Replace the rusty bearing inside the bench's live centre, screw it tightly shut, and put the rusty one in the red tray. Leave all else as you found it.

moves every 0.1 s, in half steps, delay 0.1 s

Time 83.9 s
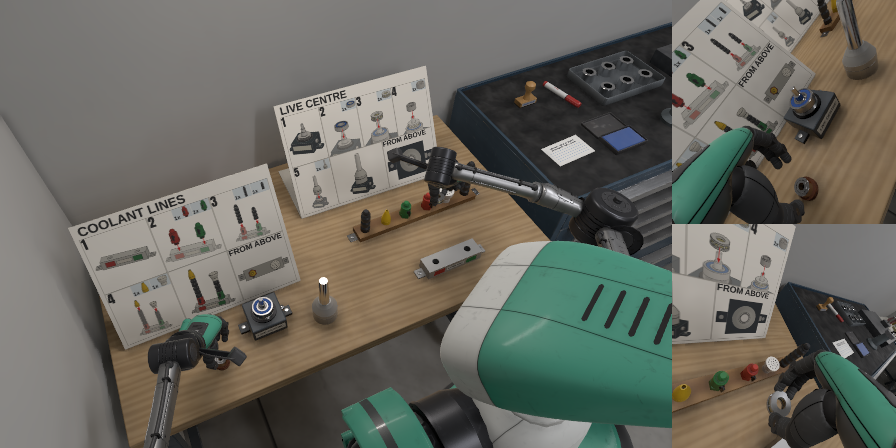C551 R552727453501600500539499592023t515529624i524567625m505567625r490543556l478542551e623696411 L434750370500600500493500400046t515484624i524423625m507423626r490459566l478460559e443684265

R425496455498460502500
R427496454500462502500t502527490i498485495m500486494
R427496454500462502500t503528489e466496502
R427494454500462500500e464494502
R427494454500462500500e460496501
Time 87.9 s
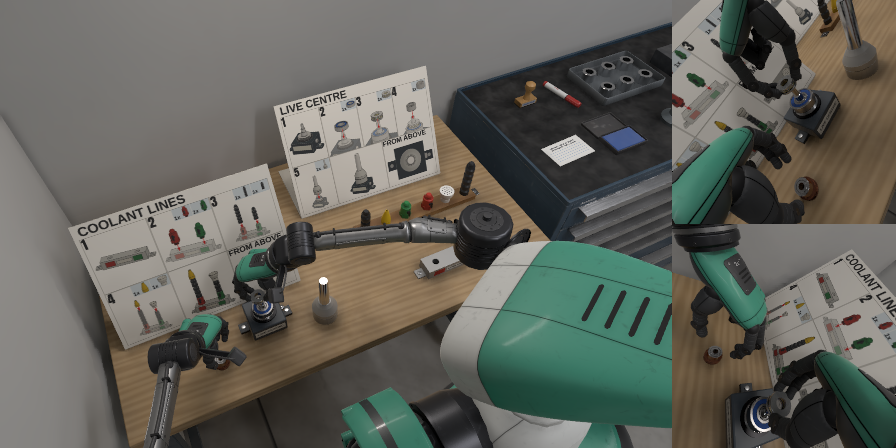C551 R455738396500600500403500524023t515529624i524567625m506567624r490543556l478542551e563688395 L434750370500600500493500400046t515484624i524423625m507423626r490459566l478460559e443684266

R504510501
R502510500m500487495
R500510500
R500510500
R500510500
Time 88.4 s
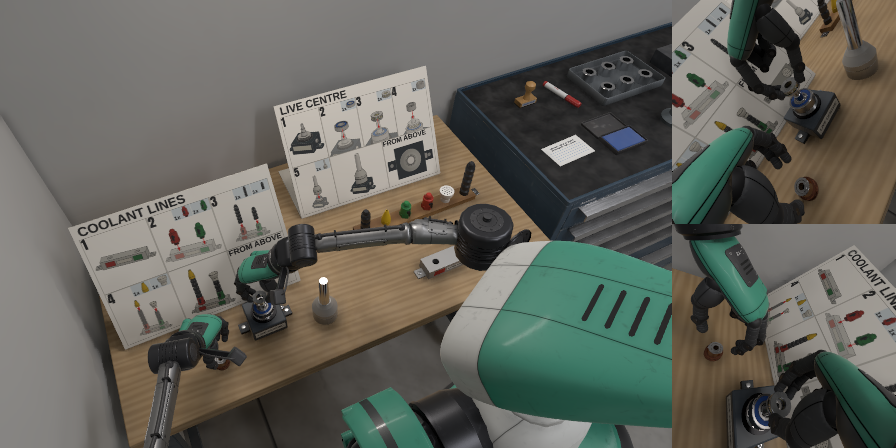C551 R455741397500600500403500524023t515528624i523567625m506566624r490543556l478542551e563689395 L434750370500600500493500400046t515484624i524423625m507423626r490459566l478460559e443684266

R502510500
R502510500
R500510500
R500510500
R500510500
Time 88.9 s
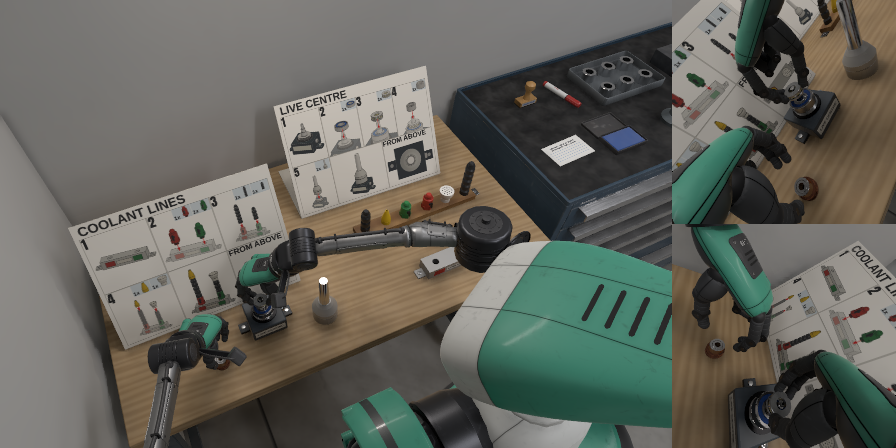C551 R455744397500600500403500524023t515528624i523567625m506566624r490543556l478542551e563691395 L434750370500600500493500400046t515484624i524423625m507423626r490459566l478460559e443684266

R500510500
R500510500
R500514500
R500514500t502528489m500486494
R500510500
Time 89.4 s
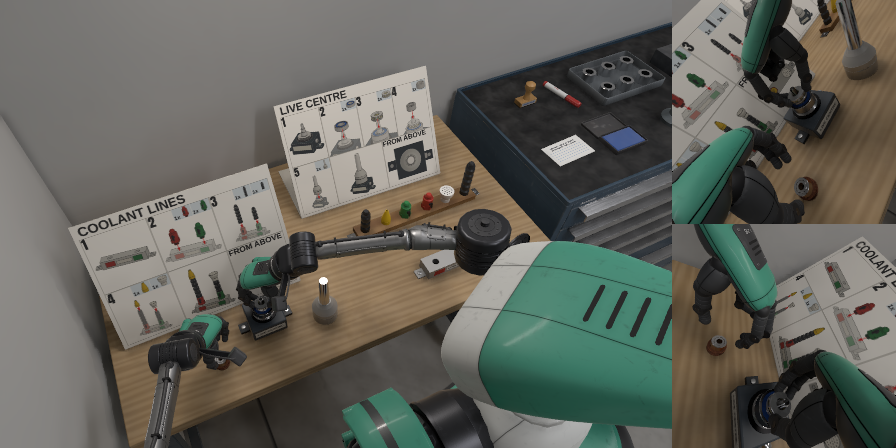C551 R455747397501600500403501524023t515528624i523566625m506566624r490543556l478542551e563692395 L434750370500600500493500400046t515484624i524423625m507423626r490459566l478460559e443684266

R500508500
Rt503530489
R498500500500500500500
R500500500
hold
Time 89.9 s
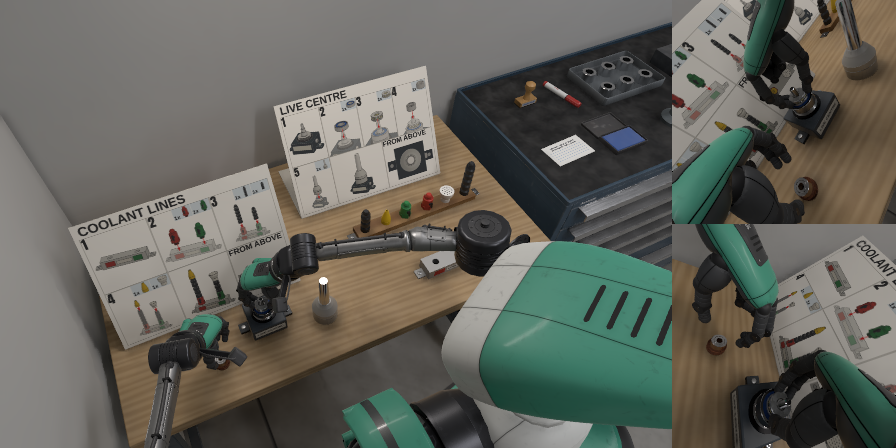C551 R455747397500600500403500524023t515528624i523566625m506566624r490543556l478542551e564693395 L434750370500600500493500400046t515484624i524423625m507423626r490459566l478460559e443684266

hold
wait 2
Rt503529489 L500502500
R500500500500502500500t501514496i499493498m500493497 L500514498
Rt500499500i500501500m500500501 L499528496
R500500500500504500500m500501500 L501536496
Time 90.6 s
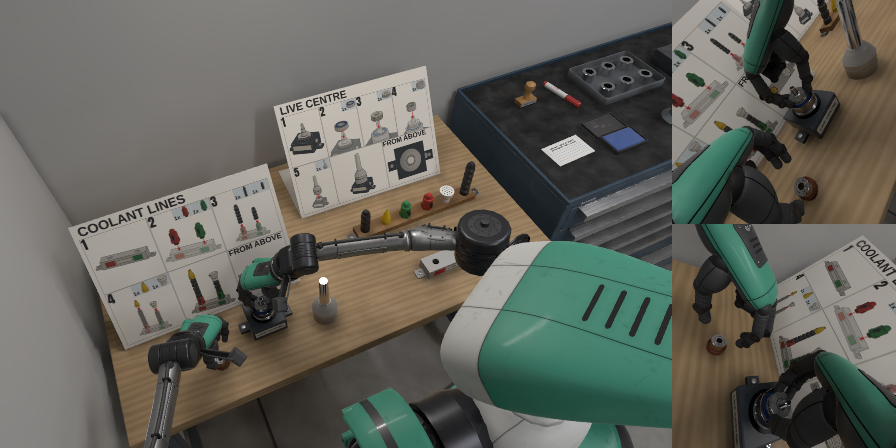C551 R455747397500600500403500525024t515527624i524566625m506566624r490543556l478542551e564692395 L434752370500600500493500400046t515484624i524423625m507423626r490459566l478460559e443684266

R500498500t500499500i500502500m500502500 L502536498
R500498500500504500500t500499500i500502500m500502500 L502530500
R500494500t500498500i500503500m500503500 L500522500
R500482500t500490500i500509500m500509500r500499502l500499501 L500512500
R500468500t500486500i500514500m500514500r500498506l501498505
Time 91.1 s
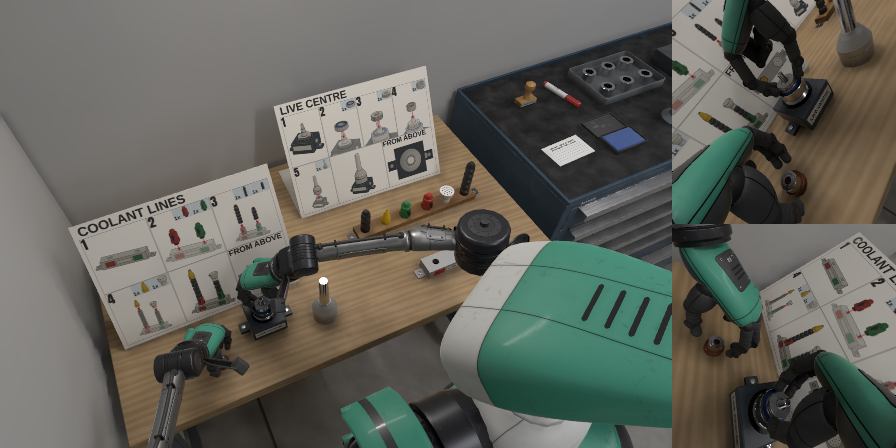C551 R455746397500600500404500527032t514524624i524570625m506570625r490543556l478542551e564692395 L434759370500600500493500400046t515484624i524423625m507423626r490459566l478460559e442685267

R500450500i500511500r500499505l500499504
R500436500r500499503l501498504
R500418500r500498503l501498503
R504408501500502498500r500498503l501499503e500452502
R528412509500506498500r500499503e522448518
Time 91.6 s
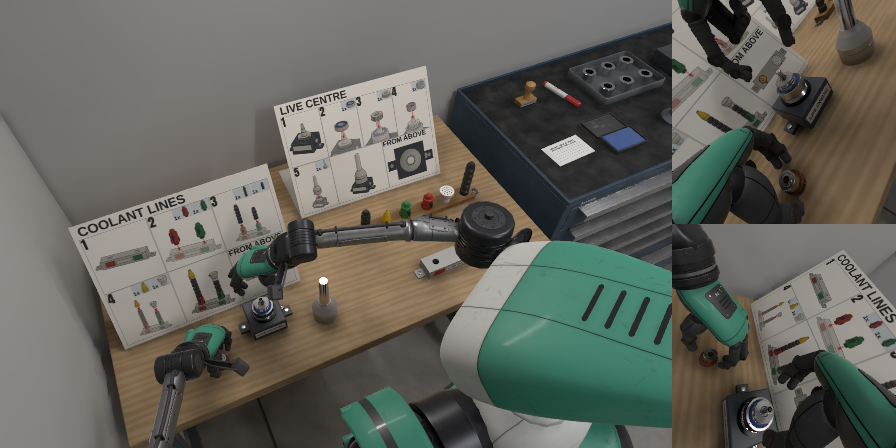C551 R455731396500600500404500527057t514511624i524583625m506583625r490540563l479538557e564684396 L434760370500600500493500400046t515484624i524423625m507423626r490459566l478460559e442685267

R558428520500512500500e552450539
R587454531500516500500r500501501l500500501e579466553
R602476536498518500500r500501501l500500501e593478554
R609488539498520498500r500501501
R609492539498520498500
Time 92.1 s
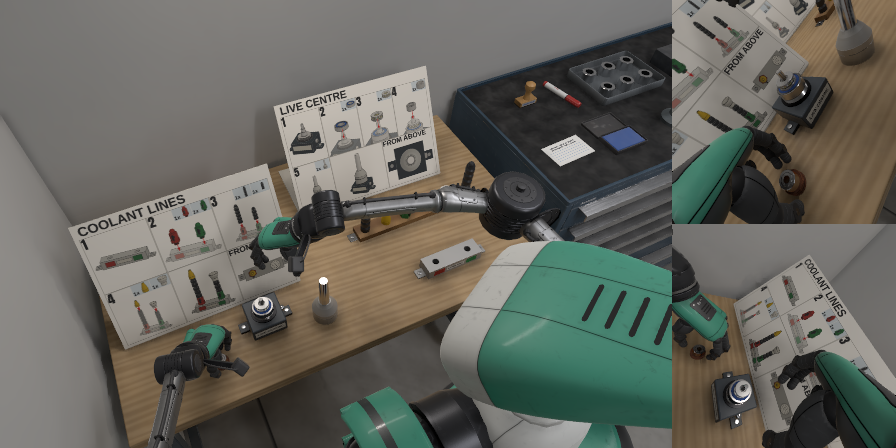C551 R473717402499600500408499539058t514510624i524583625m506583625r490540565l479539559e583676407 L434760370500600500493500400046t515484624i524423625m507423626r490459566l478460559e442685267

R606492538500520498500
R608492537500520498500
R608490537500520498500e597492517
R609490539500520498500e599492510
R606492538497520496500e594494503
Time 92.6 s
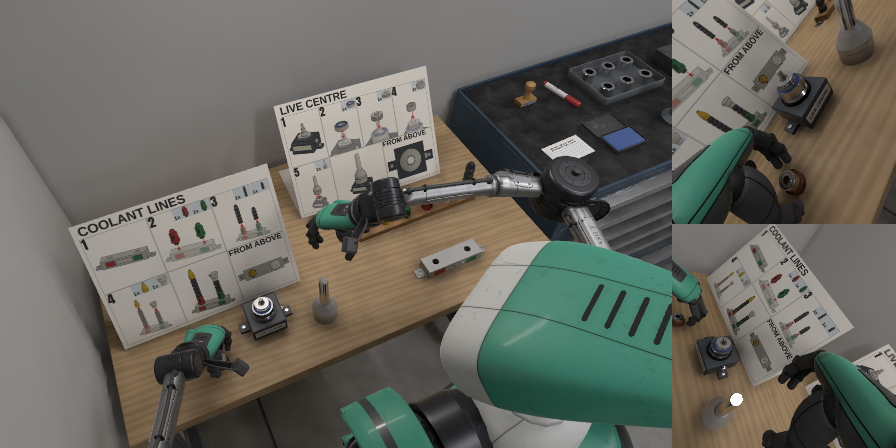C551 R500715412499600501416499554058t514510624i524583625m506583625r490540566l479539559e608675412 L434760370500600500493500400046t515484624i524423625m507423626r490459566l478460559e442685267

R606492538497520496500e595498497
R606490538500520498500e598498490
R609490539500520498500
R608490537500520498500
R609490539500520498500
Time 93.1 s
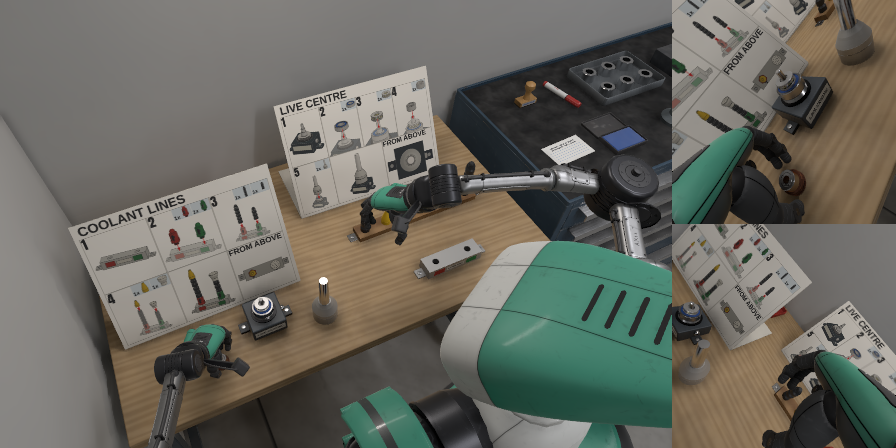C551 R527712421500600500427500568058t514510624i524583625m506583625r490540566l479539559e633675409 L434760370500600500493500400046t515484624i524423625m507423626r490459566l478460559e442685267

R606492538500520498500
R606492538498520498500e588504460
R606492538498520498500e587500452
R604490538500520498500 Le500498500
R595488534500518498500
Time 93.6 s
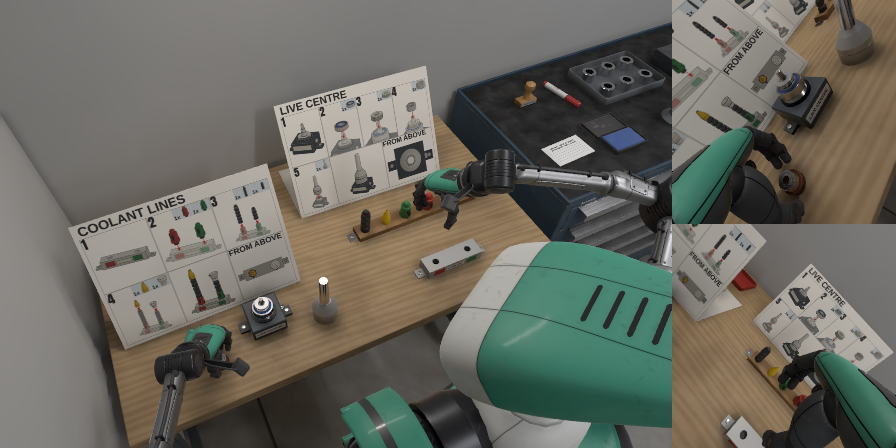C551 R554710430500600500440500580058t514510624i524583625m506583625r490540566l479539559e655676398 L434759370500600500493500400046t515484624i524423625m507423626r490459566l478460559e442684267

R586496527500516498500
R570490526500514500500
R555494521500512500500
R531496513
R511498504
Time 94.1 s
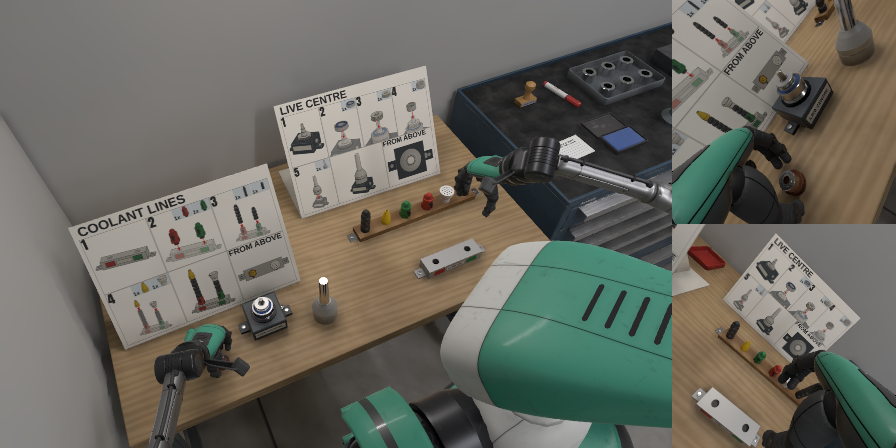C551 R572708436500600500450500587058t514510624i524583625m506583625r490540566l479539559e665678389 L434760370500600500493500400046t515484624i524423625m507423626r490459566l478460559e442685267

hold
hold
hold
Lt500497500i500503500m500503500
Lt500492500i500508500m500509500
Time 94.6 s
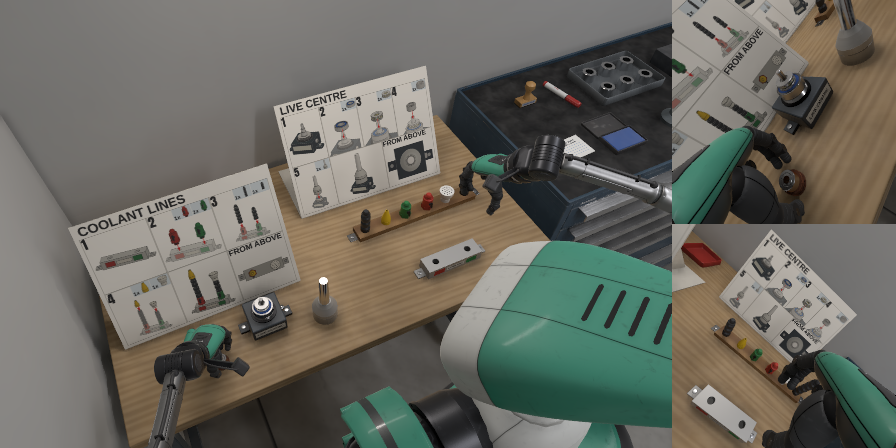C551 R573708436500600500450500587058t514510624i524583625m506583625r490540566l479539559e665678389 L434760370500600500493500400045t516483624i524424625m507423626r490459566l478460559e442685267

Lt499488500i500512500m500513500
Lt499489500i500512500m500513500
Lt500490500i500505500m500506500
Lt500497500i500505500m500504499
Lt501494498i499504499m499505498r500500499
